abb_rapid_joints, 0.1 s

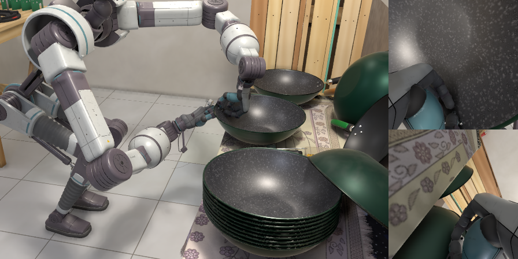R joints 80 29 -89 111 -86 -64 5, 680 85 623, 83 -21 51, 20 98 6, 0, tips 24 46 133, 27 69 136, 9 56 78. L joints 136 26 -106 91 99 -103 68, 685 87 626, -81 22 -53, -58 -32 75, 3, tips 24 -41 133, 27 -75 135, 9 -54 93. Torso joints 144. Base. Camera 923 -1478 1347, -20 87 -46, 97 23 2
T_ROB_R: MoveAbsJ [80.5,29.2,-89.4,111.4,-85.9,-63.7,5.3], vmax, fine, tool0;
T_ROB_R: g_MoveTo 0.0;
T_ROB_R: Set_thumb [24.0,46.1,133.2];
T_ROB_R: Set_index [27.2,69.0,135.6];
T_ROB_R: Set_middle [9.0,55.7,78.5];
T_ROB_L: MoveAbsJ [135.9,26.0,-105.9,91.1,98.7,-103.0,68.2], vmax, fine, tool0;
T_ROB_L: g_MoveTo 2.6;
T_ROB_L: Set_thumb [24.2,-41.5,133.0];
T_ROB_L: Set_index [26.8,-74.6,135.2];
T_ROB_L: Set_middle [8.6,-54.3,93.1];
Set_torso [144.2];
Set_base [0.0,0.0,0.0];

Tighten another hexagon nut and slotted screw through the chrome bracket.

T_ROB_R: MoveAbsJ [80.5,29.2,-89.4,111.3,-85.9,-63.6,5.3], vmax, fine, tool0;
T_ROB_R: Set_thumb [25.1,51.5,130.5];
T_ROB_R: Set_index [28.3,63.0,132.2];
T_ROB_R: Set_middle [9.0,55.7,78.4];
T_ROB_L: MoveAbsJ [136.1,27.3,-105.3,93.7,96.7,-100.7,67.3], vmax, fine, tool0;
T_ROB_L: g_MoveTo 0.4;
T_ROB_L: Set_thumb [24.2,-46.5,133.0];
T_ROB_L: Set_index [26.8,-69.6,135.2];
T_ROB_L: Set_middle [8.6,-54.3,93.2];
Set_base [-0.1,0.0,0.0];
